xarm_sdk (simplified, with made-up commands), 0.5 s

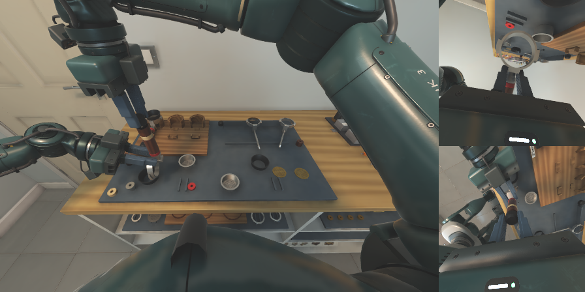R 396 122 285, 3 1 -100, 97 -26 2, 25. L 400 132 151, 0 -90 -43, 100 0 1, 20. Base. Camera 111 -12 457, 71 -10 -70, -14 -99 0
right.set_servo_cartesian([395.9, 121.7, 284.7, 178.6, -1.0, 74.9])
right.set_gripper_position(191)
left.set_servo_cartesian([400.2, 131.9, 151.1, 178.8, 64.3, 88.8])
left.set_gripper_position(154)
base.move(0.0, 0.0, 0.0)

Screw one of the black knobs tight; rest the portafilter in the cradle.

right.set_servo_cartesian([396.6, 121.5, 283.0, 178.6, -1.0, 74.9])
right.set_gripper_position(0)
left.set_servo_cartesian([400.3, 132.3, 150.6, 178.7, 64.4, 88.8])
left.set_gripper_position(0)
base.move(0.1, 0.0, 0.0)
